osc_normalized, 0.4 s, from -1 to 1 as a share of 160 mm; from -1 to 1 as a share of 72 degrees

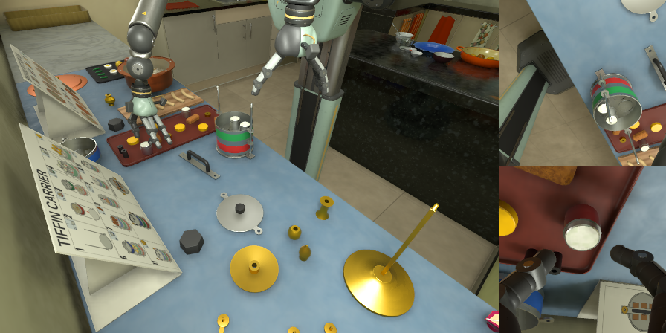R 686 -181 930, 25 6 -97, -25 97 0, 49, tips 0 -34 145, 23 102 129, 0 33 146, -23 101 131. L 448 244 1181, -1 0 -100, 83 -56 0, 126, tips 0 85 139, 23 -84 140, 0 -84 140, -23 -84 140. Base. Camera 937 600 1456, -53 -53 -67, -72 69 2

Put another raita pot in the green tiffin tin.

[-0.001, 0.003, -0.188, 0.000, 0.000, 0.000, 0.17, 0.000, 0.000, 0.000, 0.000, 0.000, 0.000, 0.000, 0.000, 0.000, 0.000, 0.000, 0.000, 0.000, 0.000, 0.000, 0.000, 0.000, 0.000, -1.00, 0.000, 0.000, 0.000, 0.000, 0.000, 0.000, 0.000, 0.000, 0.000, 0.000, 0.000, 0.000, 0.000, 0.000, 0.000]
